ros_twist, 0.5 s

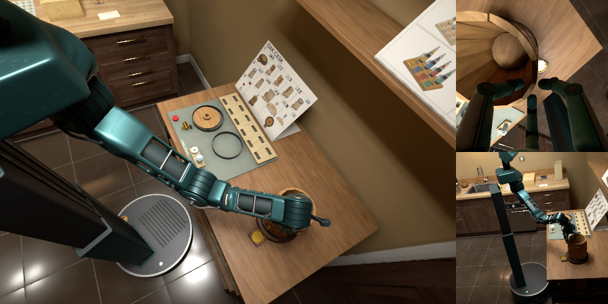R 336 -487 201, -5 1 -100, -98 18 5, 27, tips 0 -25 152, 19 11 151, -17 10 151. Base. Camera 34 -405 925, 43 26 -86, 68 -72 12

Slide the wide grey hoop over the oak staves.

twist: {linear: {x: -0.001, y: 0.001, z: 0.020}, angular: {x: 0.00, y: 0.00, z: 0.00}}
gripper: {position: 0.041}
thumb: {thumb_x: 0.000, thumb_y: -0.014, thumb_z: 0.001}
index: {index_x: 0.013, index_y: 0.007, index_z: 0.002}
middle: {middle_x: -0.015, middle_y: 0.010, middle_z: 0.001}
cmd_vel: {linear: {x: 0.000, y: 0.000}, angular: {z: 0.000}}
